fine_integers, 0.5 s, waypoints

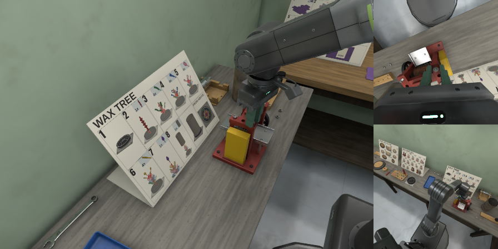R 443 -131 181, 0 0 -100, 28 96 0, 20. Camera 326 355 626, 42 -59 -69, -84 -54 -5
44258,-13056,18085,4453,31066,-8,2009

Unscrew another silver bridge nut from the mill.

44293,-13090,18071,20812,23529,-54,2009
